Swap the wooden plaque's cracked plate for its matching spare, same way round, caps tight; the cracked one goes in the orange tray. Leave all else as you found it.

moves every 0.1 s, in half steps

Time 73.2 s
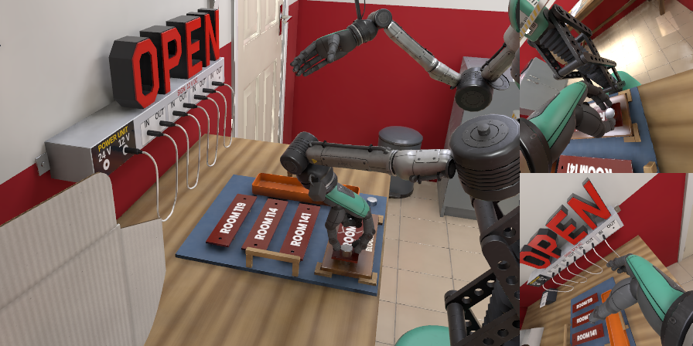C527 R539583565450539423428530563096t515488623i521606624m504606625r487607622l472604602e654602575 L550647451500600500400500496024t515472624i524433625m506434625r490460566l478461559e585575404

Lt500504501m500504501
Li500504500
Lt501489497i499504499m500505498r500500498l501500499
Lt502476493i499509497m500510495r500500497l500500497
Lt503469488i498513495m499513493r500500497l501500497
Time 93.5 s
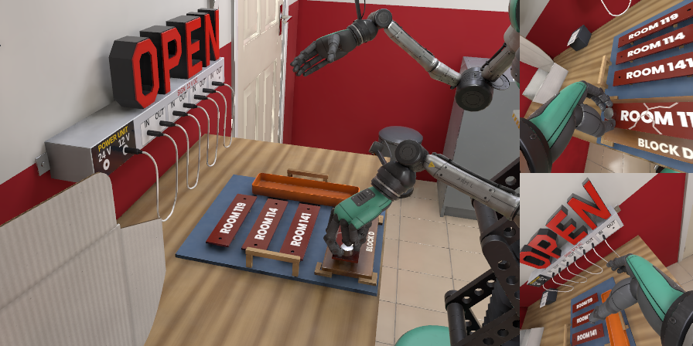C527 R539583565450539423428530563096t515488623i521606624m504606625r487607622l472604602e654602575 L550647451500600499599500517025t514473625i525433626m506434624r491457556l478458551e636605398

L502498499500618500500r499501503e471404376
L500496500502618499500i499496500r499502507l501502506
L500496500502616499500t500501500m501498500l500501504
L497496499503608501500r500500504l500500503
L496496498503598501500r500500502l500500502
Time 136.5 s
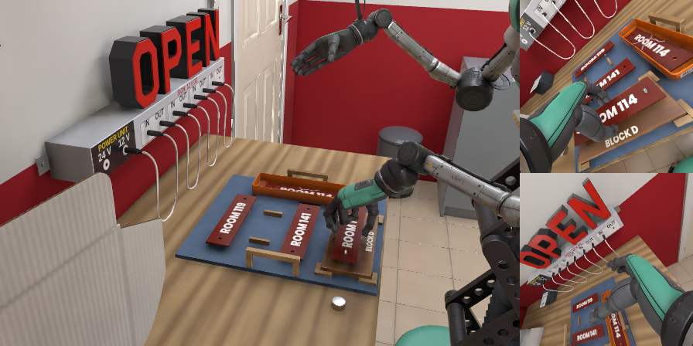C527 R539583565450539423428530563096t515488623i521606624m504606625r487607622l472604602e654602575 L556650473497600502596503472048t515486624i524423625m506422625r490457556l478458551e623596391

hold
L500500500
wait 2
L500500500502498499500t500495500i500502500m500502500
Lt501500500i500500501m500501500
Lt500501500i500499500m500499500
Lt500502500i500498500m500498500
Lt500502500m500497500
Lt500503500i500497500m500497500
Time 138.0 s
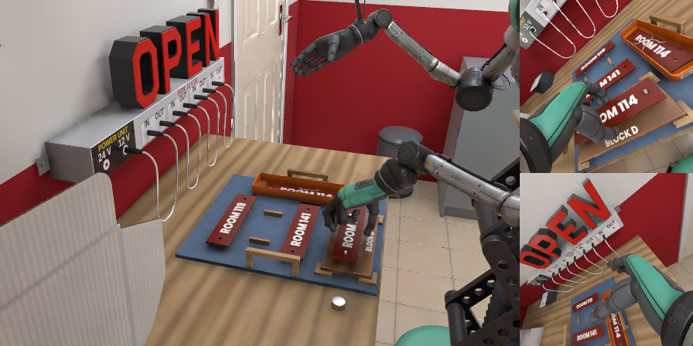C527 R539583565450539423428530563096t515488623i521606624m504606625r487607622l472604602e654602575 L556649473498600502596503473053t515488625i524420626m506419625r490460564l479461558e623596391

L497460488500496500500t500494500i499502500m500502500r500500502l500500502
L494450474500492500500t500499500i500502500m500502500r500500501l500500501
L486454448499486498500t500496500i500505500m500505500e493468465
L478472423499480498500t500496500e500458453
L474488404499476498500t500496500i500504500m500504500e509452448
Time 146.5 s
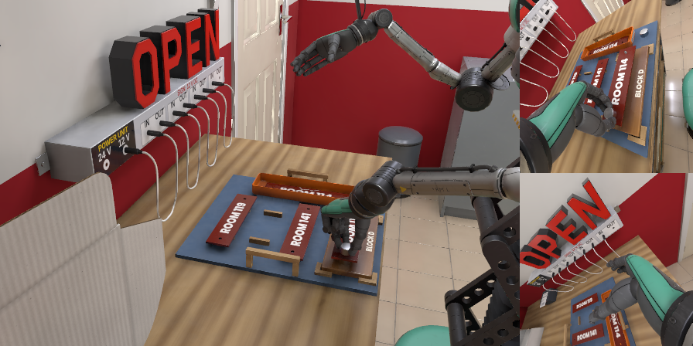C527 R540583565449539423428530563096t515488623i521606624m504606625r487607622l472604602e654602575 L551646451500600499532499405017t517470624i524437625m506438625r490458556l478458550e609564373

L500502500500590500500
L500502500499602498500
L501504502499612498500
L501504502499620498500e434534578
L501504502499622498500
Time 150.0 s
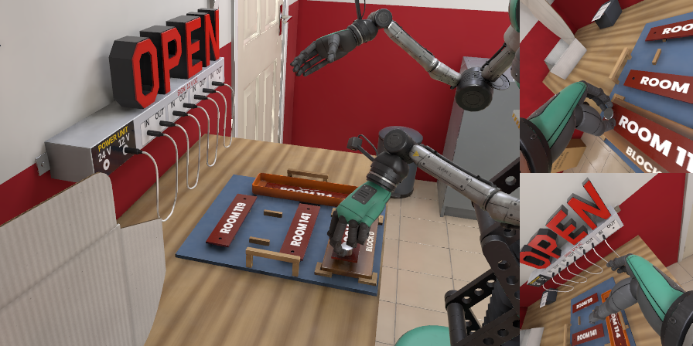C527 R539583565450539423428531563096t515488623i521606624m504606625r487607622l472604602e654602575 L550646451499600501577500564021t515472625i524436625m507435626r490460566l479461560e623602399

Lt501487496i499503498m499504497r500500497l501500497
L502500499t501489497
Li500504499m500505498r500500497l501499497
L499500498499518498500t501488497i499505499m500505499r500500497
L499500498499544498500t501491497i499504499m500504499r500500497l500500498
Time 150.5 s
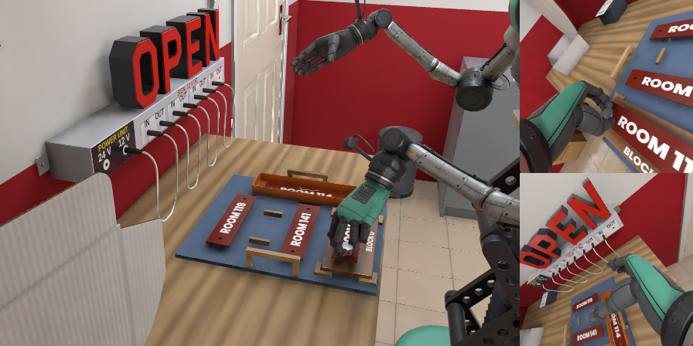C527 R539583565450539423428531563096t515488623i521606624m504606625r487607622l472604602e654602575 L550646451500600500577500563018t515470624i524437624m506436624r490460562l479460556e622602399

L501498497500574500500t501490497m500504499r500500497l500500498e501446418
L501500497500600500500t500488497m500504499l500500498
L501500497500614500500t500487497i500505499m500505499r500499497l500499498
L500498500500620500500t499487497m500504499l500499498
L500500500502616499500
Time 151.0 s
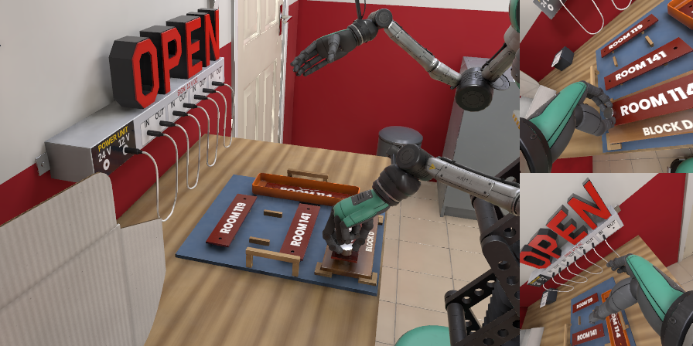C527 R540583565450539423428530563096t515488623i521606624m504606625r487607622l472604602e654602575 L551646451500600499599499485018t516469624i524436625m506436625r491459558l479460552e621583377

L501500502502608499500r499499498l500499499e459396454
L500498500503598501500e450404474
L499498498503584501500
L496498498503574501500i499504499m500506498r500498499l500499499e466462501
L497500499500570500500
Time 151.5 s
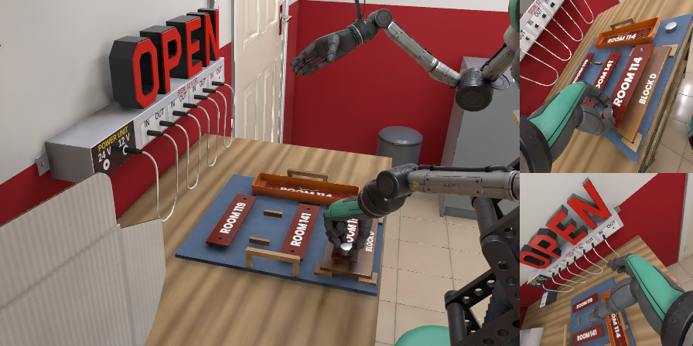C527 R539583565450539423428530563096t515488623i521606624m504606625r487607622l472604602e654602575 L551647451500600499556499417018t515469624i524437625m506436625r490458556l478458551e611563371

L497500499500574500500
L498500501500580500500
L498500501502586499500
L499500503499598498500
L502500503499612498500
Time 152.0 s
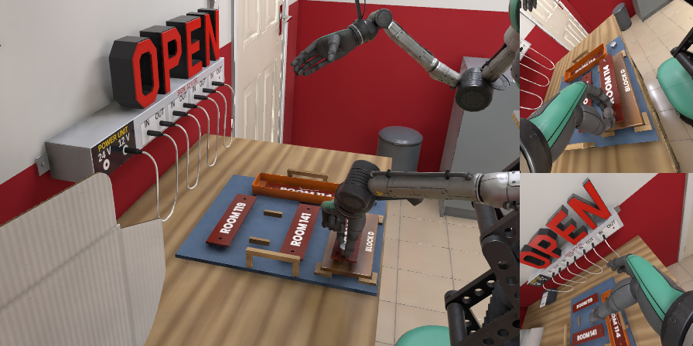C527 R540583565449539423428530563096t515488623i521606624m504606625r487607622l472604602e654603575 L550646451499600500487500401018t516469624i524436625m506436625r490457556l478458550e604569378

L502500503499618498500t498489496i499506498m500505498
L503500505498620497500e433524583
L503500505496620498500
L502500503497618499500
L505500504499602498500
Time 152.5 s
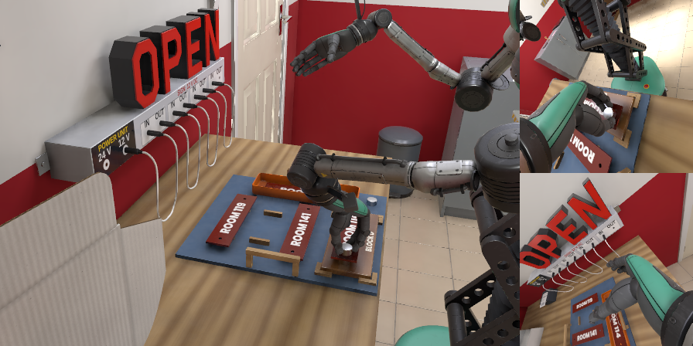C527 R539583565450539423428530563096t515488623i521606624m504606625r487607622l472604602e654602575 L550647451499600501409499460018t515470624i524437624m506437624r490457556l478458550e589575397

L505498504497578499500t499490497i499503499m500503499
L504498502497546499500t500497499i500501500m500501500
L504500502497514499500t500501500i500499500m500499500
L504500502499476498500i500499500m500498500
L503498501499444498500t499501500i500498500m500498500
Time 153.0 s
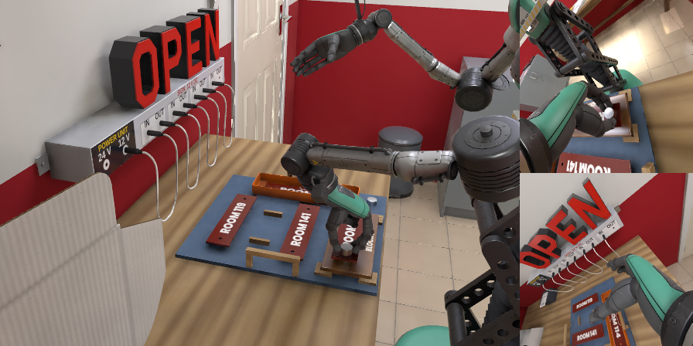C527 R539583565450539423428531563096t515488623i521606624m504606625r487607622l472604602e654602575 L550646451500600500401500489021t516472624i524436625m506436624r490457556l478458550e586576402

L500498500500414500500t499501500i500497500m500497500e531498450
L501500497500394500500t500505500i500495500m500495500r500501501l500501501
L501500497502384499500t500505500m500495501r500501502l501503503
L501498497503380501500i500496501r500502506l500501504
L499496498501380502500r500501504l501502504e562464417
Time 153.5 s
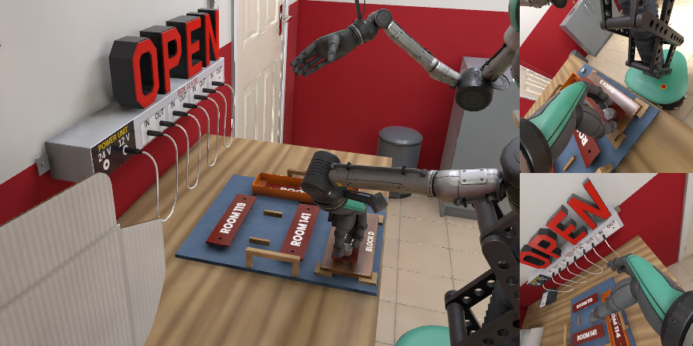C527 R539583565450539423428530563096t515488623i521606624m504606625r487607622l472604602e654602575 L550646451500600500447500415032t515478624i524430625m506430625r490458558l478460553e598574386

L499496498501384502500m500499500r500501507l501501505
L502498499503394501500r500501505
L502500499503406501500r500501503l500500503
L502500499503416501500r500500502
L501498502503422501500r500500501l500500501
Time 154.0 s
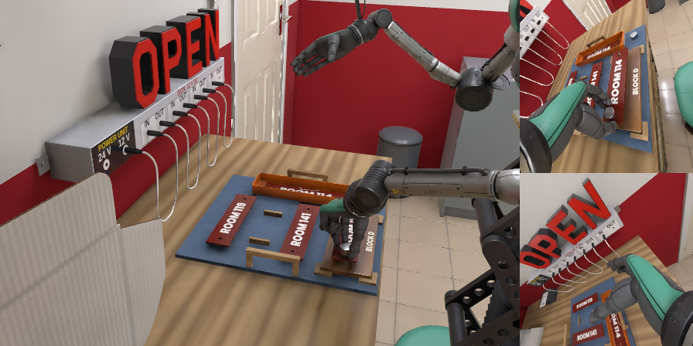C527 R539583565450539423428530563096t515488623i521606624m504606625r487607622l472604602e654602575 L550646451501600499533499406034t515478624i524429626m506429625r490460565l478461559e609564373

L504498502503428501500e526498485
L505498504502428499500e533524492
L502500503500420500500e543556502
L498500501500408500500e549578516
L498502497500396500500
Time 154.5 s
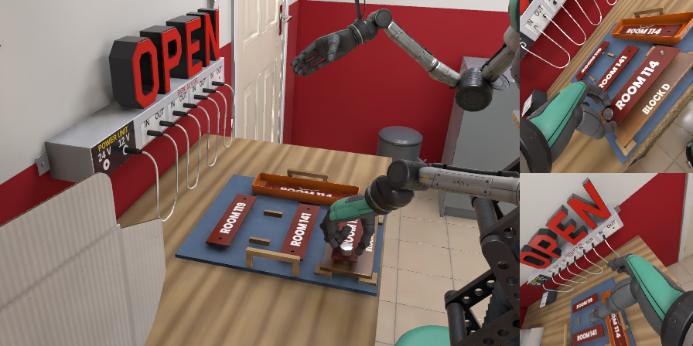C527 R539583565450539423428530563096t515488623i521606624m504606625r487607622l472604602e654602575 L551646451501600500585499448034t515478624i524429626m506429625r490460566l479461559e618572372

L496500498498388501500
L497500499498382501500t500495500i500506500m500505500
L500500500498380501500
L501502502497390499500t500495500i500506500m500505500e502592606
L501502502497410499500t500496500i500505500m500505500
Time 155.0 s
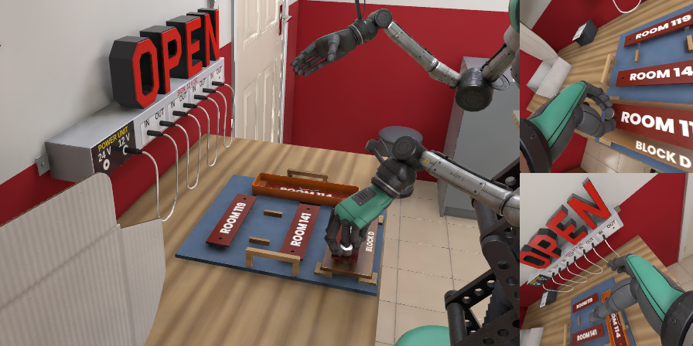C527 R539583565450539423428530563096t515488623i521606624m504606625r487607622l472604602e654602575 L550646451500600501590500543024t515473624i524435626m506434625r490460566l479461559e624598392

L501500502497438499500t500496500
L501500502499470498500t500498500i500501500m501500500
Lt501495499i499503499m500502499r500500499
Lt502490497i499506498m500505498r500500497l501499498
Lt502487496i499508497m499507497
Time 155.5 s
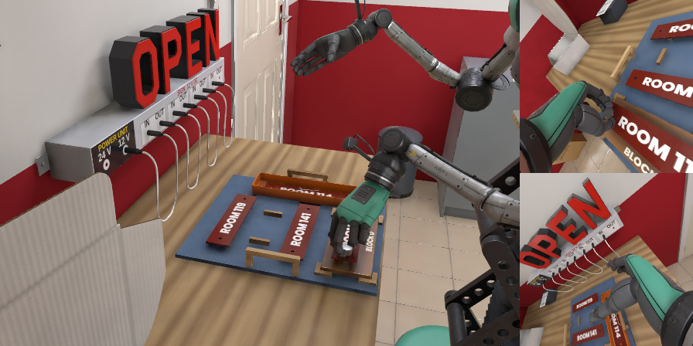C527 R539583565450539423428530563096t515488623i521606624m504606625r487607622l472604602e654602575 L550646451500600501575500566019t515471624i524437626m506436625r490460565l479461559e623603401

L502500499499514498500m500506497r500500497l501500497
L502500499500540500500t502487497i498508498m500507498r500500497l500500498
L500500500500572500500m500507498r500500497l500500498
L500500500500598500500r500500497l500500498e500424401
L502500499500612500500t500487496r500500497l500499498
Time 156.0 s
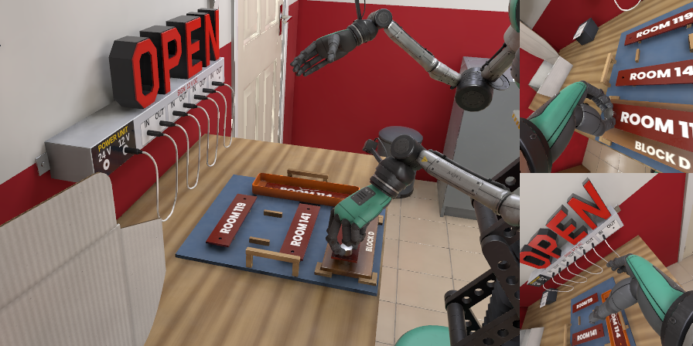C527 R540583565450539423428530563096t515488623i521606624m504606625r487607622l472604602e654602575 L550646451500600500596500527017t516470624i524438626m506438625r490460560l479460555e624594388

L502500499500616500500
L503500501502614499500t499489497i499507498m500505498r500499498l500499498
L501500502502608499500t499490497m500504498l500499498
L500500500503600501500m500505498r500499498e452410473
L500498500503586501500r499499499l500499499e451426487
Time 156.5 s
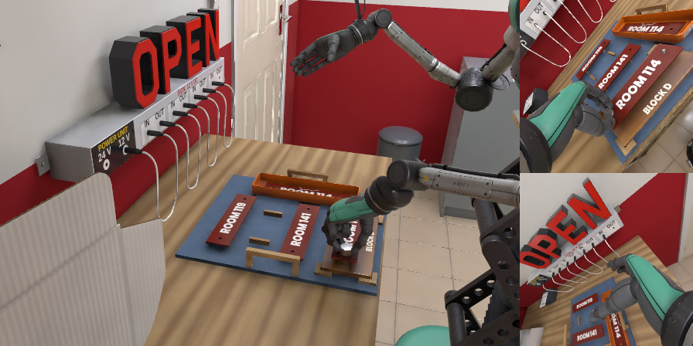C527 R539583565450539423428530563096t515488623i521606624m504606625r487607622l472604602e654602575 L551647451501600499576499436018t514470624i524438626m506437625r490459557l478459552e616570372

L498498497501572502500t502488497i499507498m500506498r499499499
L498500497500568500500t501487497r499499499
L498500497500572500500r500498499
L499500498499580498500t499489497
L500500500499586498500
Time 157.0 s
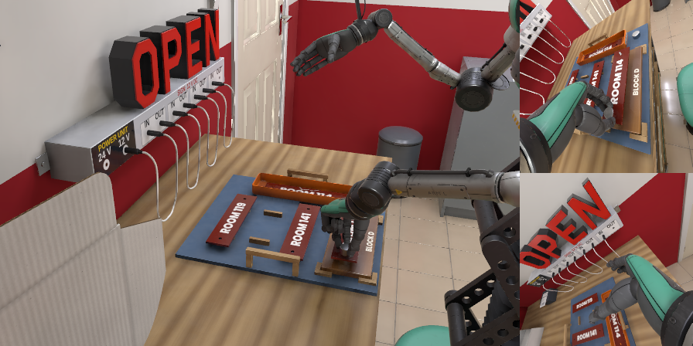C527 R540583565449539423428530563096t515488623i521606624m504606625r487607622l472604602e654602575 L551647451500600499522499402017t516469624i524437626m506437625r490457556l478458551e609566374

L501502502499598498500t499492498i499507498m500504499e458538548
L501502502499610498500t499493498
L501500502499618498500
L502502503499622498500t499494498i499506498
L502500503499622498500e434516585
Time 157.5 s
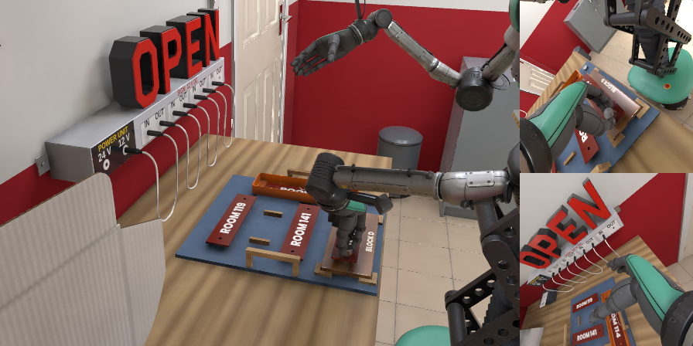C527 R539583565450539423428530563096t515488623i521606624m504606625r487607622l472604602e654602575 L550647451499600501434500425018t515471624i525438626m506437625r490457556l478458551e596575389

L504500502497618499500t499492498
L501500502497602499500t500489497i498505498m500503498
L501498502496582498500t500490498e466496553
L501498502496550498500t500496499i500502499m500501499
L501500502497518499500t500501500i501500500m500500501
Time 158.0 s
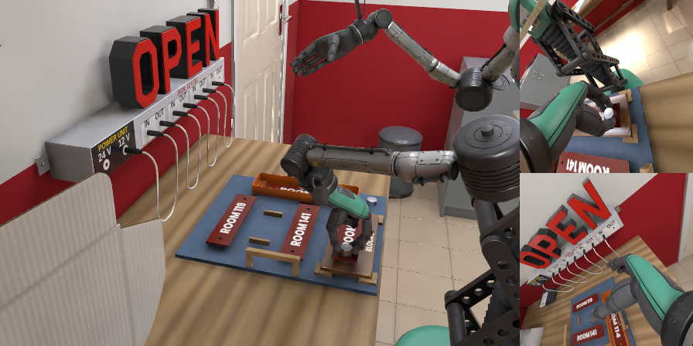C527 R539583565450539423428531563096t515488623i521606624m504606625r487607622l472604602e654603575 L550647451500600501400500493018t516471624i524438625m506438625r490457556l478458551e586575403

L502500503498480501500t500502500i501499500m500499501
L503498501498448501500t499502500i500498500m500498500
L502498499500416500500t499502500i500498500m500497500
L501500497502396499500t500505500i500494500m500494500r500501501l500500501
L499500498502384499500t500506500i499493500m500493500r500502504l501502503e554486422
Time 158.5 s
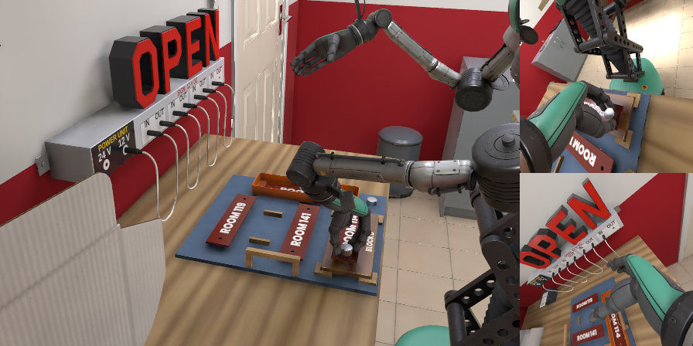C527 R539583565450539423428531563096t515488623i521606624m504606625r487607622l472604602e654603575 L551647451500600500416500446026t515475624i525434625m506434625r490457556l478458551e591576395

L499498498502382499500t500504500i499494500r500501503l501503504
L499496498501380502500t500501500r500502506l500501504
L501498497501382502500t500499500r500501504l500500503
L502498499503394501500r500500504l500500503
L500498500503406501500r500500502
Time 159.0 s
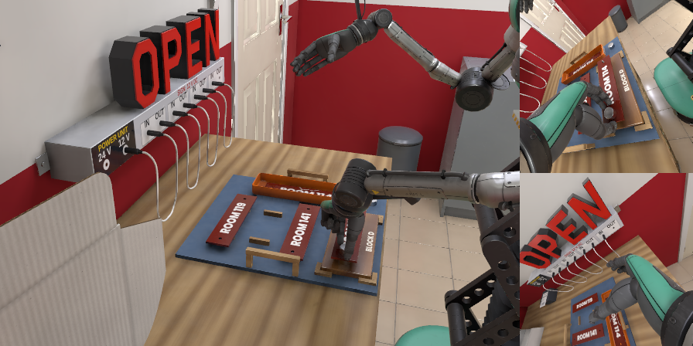C527 R539583565450539423428530563096t515488623i521606624m504606625r487607622l472604602e654602575 L550646451500600499502499400035t515478624i524428625m506429625r490459563l478460557e606568376

L500498500501414502500r500500502
L501498502501422502500r500500502l501500501
L504498502503428501500r500500502e524496486
L504500502503430501500e530520492
L504502502502420499500l500501501e542552501
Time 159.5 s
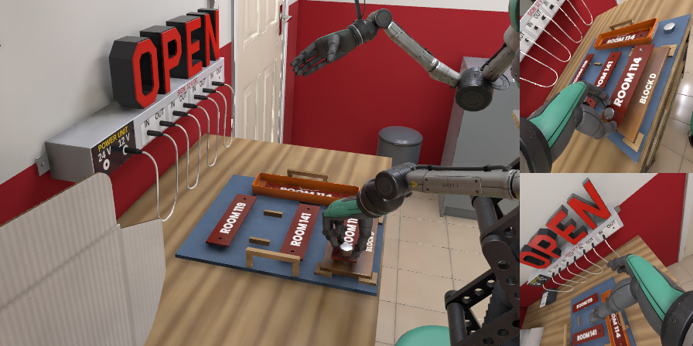C527 R539583565450539423428530563096t515488623i521606624m504606625r487607622l472604602e654602575 L551646451500600500565499424035t515478624i524428625m506429625r490459566l479460559e613565371

L501502502500410500500e548576514
L497500499500398500500
L496498498498388501500
L497500499498382501500t500495500i500505500m500505500
L500502500498380501500
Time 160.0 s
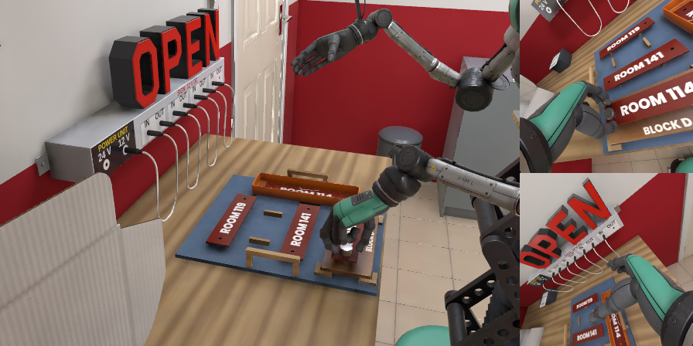C527 R539583565450539423428530563096t515488623i521606624m504606625r487607622l472604602e654602575 L550646451500600501600500502032t515477624i524429625m506430625r490459566l479461560e623587381

L501502502500388500500t500495500i500505500m500505500
L501502502499406498500t500496500i500505500m500505500e492568597
L501500502496436498500t500496500i500505500
L503500501496468498500t499500500i500501500m501500500
Lt500496499i499501499m500501499r500500499l500499499
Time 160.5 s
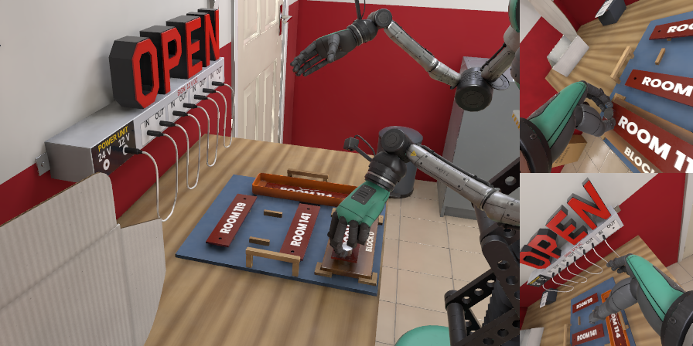C527 R539583565450539423428530563096t515488623i521606624m504606625r487607622l472604602e654602575 L550646451500600500575500566021t515472625i524436626m506436626r490459566l479461560e623603400

Lt501491497i499504498m500505497r500500497l501499498
Lt501487496i499506498m500507497l501500497
L500500500500512500500m500506498r500500497l501500497
L500500500500538500500i499507498m500506498r500500497
L500500500500568500500r500500497l501500498
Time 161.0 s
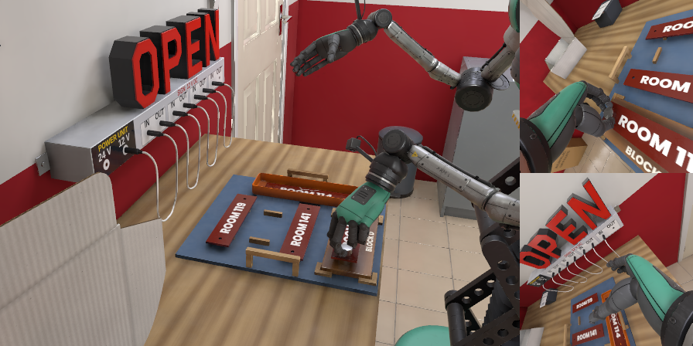C527 R539583565450539423428531563096t515488623i521606624m504606625r487607622l472604602e654602575 L550647451500600500582500558018t515470624i524437625m506437625r490459562l479461556e623601397

L500500500500594500500r500500497l500500498
L500500500500610500500t501488497i499506499r500500497l500500498e492404396
L500500500500618500500
L500500500502616499500r500499497l500499498
L501500502502608499500
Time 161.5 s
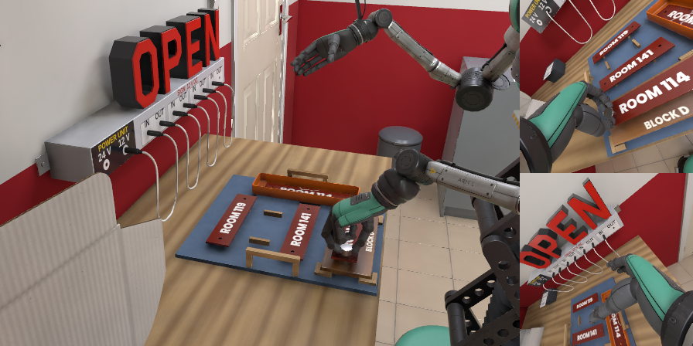C527 R540583565450539423428530563096t515488623i521606624m504606625r487607622l472604602e654602575 L550647451500600499595499469018t515470624i524437625m506437625r490459558l479460553e621579375

L501500502502600499500e455410471
L500500500502588499500r499499499l500499499e452426486
L499498498503576501500
L499500498501568502500
L499500498500572500500
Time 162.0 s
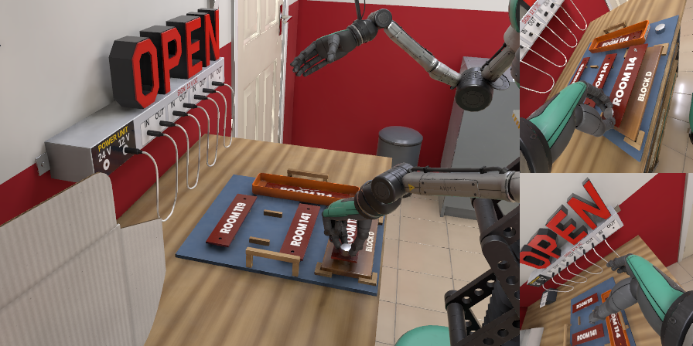C527 R539583565450539423428531563096t515488623i521606624m504606625r487607622l472604602e654602575 L551647451500600499548500412018t516470624i524437625m506437625r490458556l478459551e611564372

L498500501499578498500
L498500501499586498500
L501500502500596500500t499488497r500499499e459536545
L501500502501610497500
L502500503499618498500
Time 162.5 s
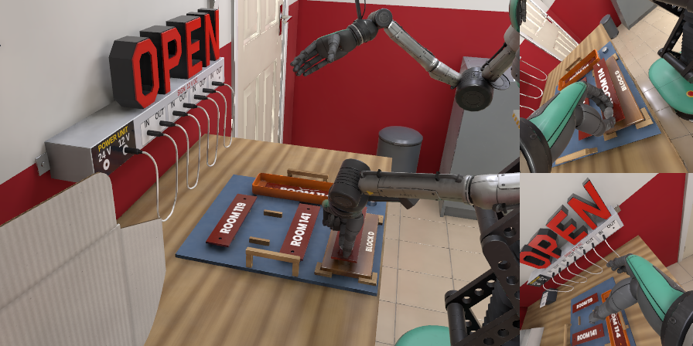C527 R539583565449539423428530563096t515488623i521606624m504606625r487607622l472604602e654602575 L550647451499600500472500404018t516470624i524437625m506437625r490457556l478459551e603572381

L502502503499620498500
L504500502497620499500
L504500502497620499500e436502581
L504500502496606498500t498488496i499506498m500504499l500499500
L502500503496584498500t498489496i499505498m500503499
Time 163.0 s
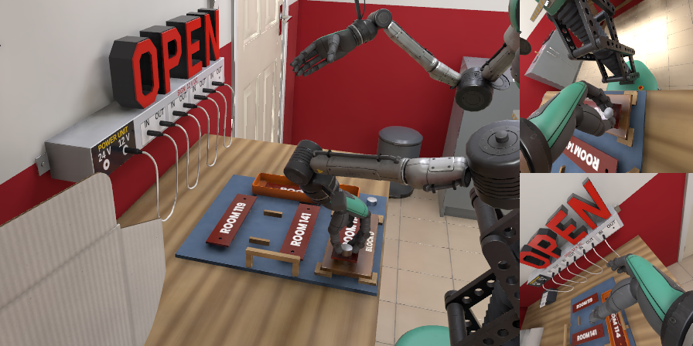C527 R539583565450539423428531563096t515488623i521606624m504606625r487607622l472604602e654602575 L550647451499600501404500473018t516470624i524437625m506437625r490457556l478458551e588575400

L504500502497552499500t499496499i500502500m500501500l501500500
L504500502497520499500t501500500i500500501m500500499l500501500
L503500501499482498500t500501500i500499500m500499500
L503500501500452500500t500501500i500498500m500498500
L502500499500420500500t500502500i500498499m500497500
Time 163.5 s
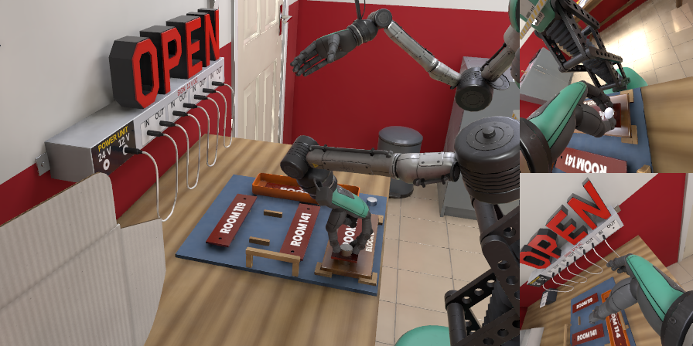C527 R539583565450539423428531563096t515488623i521606624m504606625r487607622l472604602e654602575 L550647451500600500402500479022t516473624i524436626m506436624r490457556l478459551e587576401

L502500499500398500500t500504500i500495500m500495500r500500501l501500501e541494432
L501498497500384500500t500506500i500494500m500494501r500501502
L501496497501380502500t500504500r500502506l501502505
L499496498503380501500r500501504l500501504
L499498498503382501500m500499500r500501506
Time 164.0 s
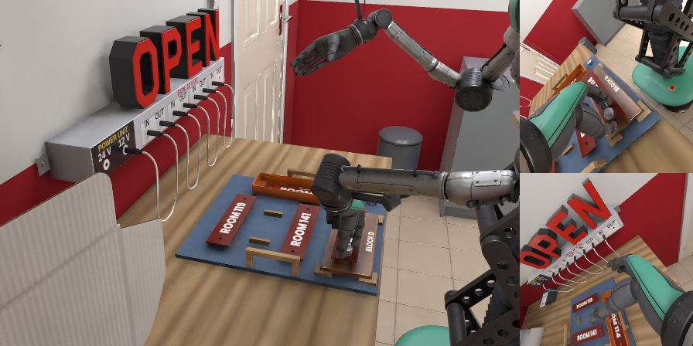C527 R539583565450539423428530563096t515488623i521606624m504606625r487607622l472604602e654603575 L550647451500600499462499408034t516478624i524429626m506429625r490459560l478460555e600572383

L499498498503392501500i499499500m500499500r500501505l501501503
L502498499503406501500t499499500l501501503
L500498500501414502500r500500502
L503498501501422502500l500500502
L504498502503426501500
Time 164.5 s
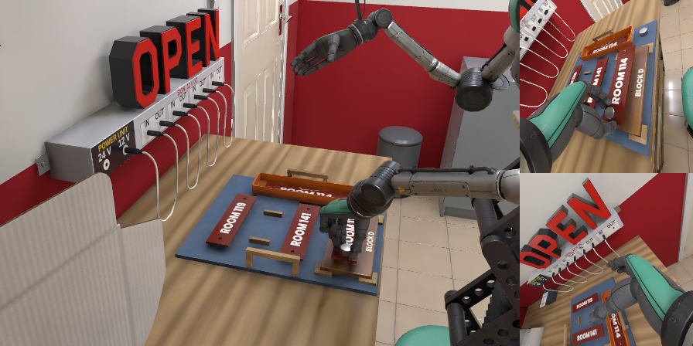C527 R539583565450539423428530563096t515488623i521606624m504606625r487607622l472604602e654603575 L550646451500600499543499410034t515478624i523428626m506429625r490460566l479461559e610563372

L504500502503428501500e530516492
L501500506502422499500e542552501
L501502502500410500500e551578512
L498500497500400500500
L496500498498390501500
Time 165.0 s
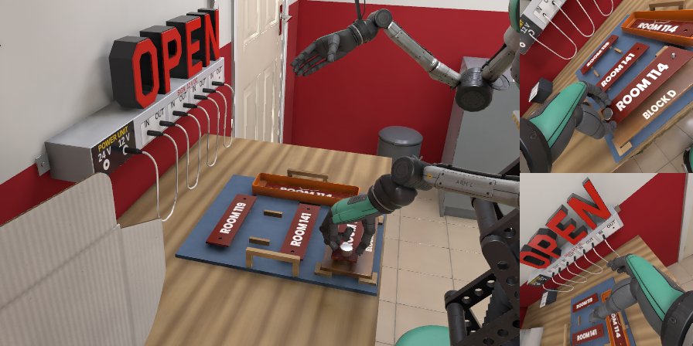C527 R539583565450539423428531563096t515488623i521606624m504606625r487607622l472604602e654603575 L551647451501600500592499461034t515478624i523428626m506429625r490460566l478461560e619576373

L497500499498382501500t500496500i500505500m500505500
L500502500498380501500t500495500i500506500
L502502499499386498500t500495500i500506500m500505500
L503502501499404498500t500496500i500506500m500505500
R500500500 L503500501497432499500t500496500m500504500e491544575
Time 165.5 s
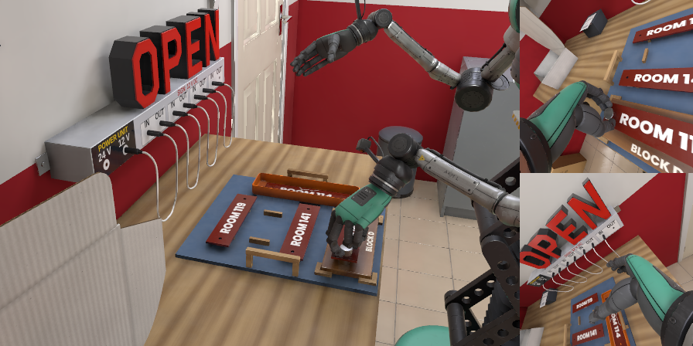C527 R539583565450539423428530563096t515488623i521606624m504606625r487607622l472604602e654603575 L550647451499600501584500554022t515472624i523435626m506435625r490460566l478461560e624601396

L503502501497464499500t500498499i500502499m500501499
Lt501493498i500503498m500503498r500500499l501500499
Lt502488497i499506498m500506498r500500497l501500497
Lt502489497
L500500500499510498500m499506498r500500497l501500497
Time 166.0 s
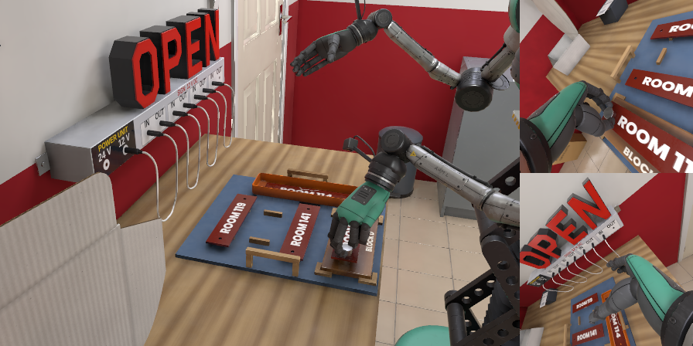C527 R539583565450539423428530563096t515488623i521606624m504606625r487607622l472604602e654603575 L550647451499600500575500566018t515470624i524437625m507436625r490460563l479461557e623603401

L500500500499534498500r500500497l501499497
L499498498500564500500i499506498
L499498498500594500500r500500497l500500498e502428401
L499498498500610500500t500489497i499507498l500500498
L500498500502618499500t500488496r500499497l500500498
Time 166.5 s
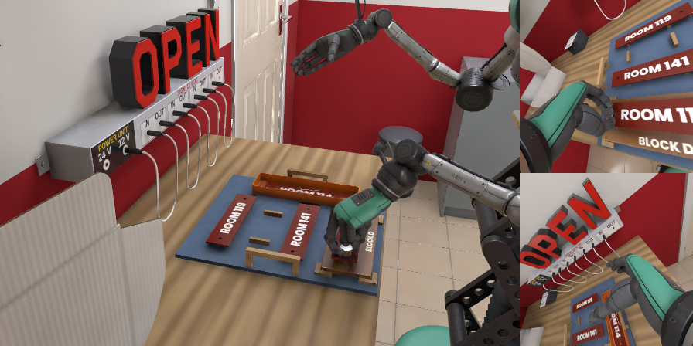C527 R540583565450539423428530563096t515488623i521606624m504606625r487607622l472604602e654602575 L550647451500600499599500511018t516470624i524437625m506437625r490460559l479460553e623590384

L500500500502616499500l500499498
L501498502502610499500t499488497
L501498502503602501500e453406467
L500498500503588501500r499499499l500499499e451422484
L498498497501574502500
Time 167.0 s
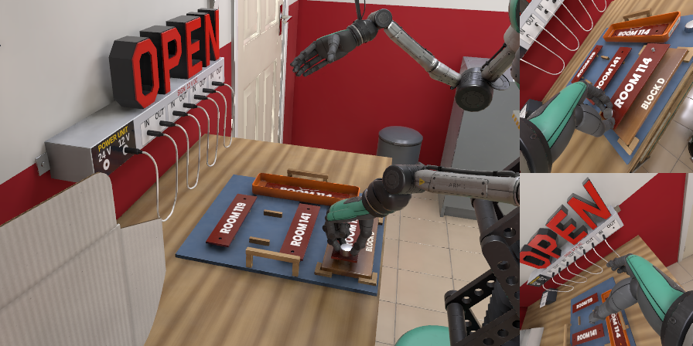C527 R539583565450539423428530563096t515488623i521606624m504606625r487607622l472604602e654602575 L551647451500600499569499427018t514470624i524438625m505437625r490459557l479459551e614567371

L496498498500568500500e471478506
L496500498500572500500r500498499l500499500
L497500499500578500500
L498500501500584500500
L501500502499596498500
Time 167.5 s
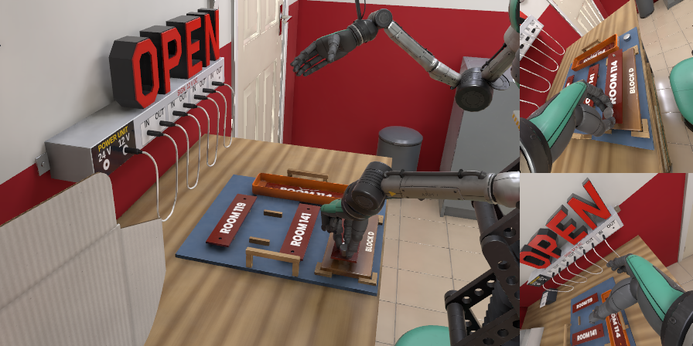C527 R540583565450539423428530563096t515488623i521606624m504606625r487607622l472604602e654603575 L551647451499600500510500401017t516470624i524437625m505437625r490457556l478458551e607567375

L501500502499608498500
L502500503499618498500
L502500503499620498500
L502500503498622497500e433518588
L503500505496620498500
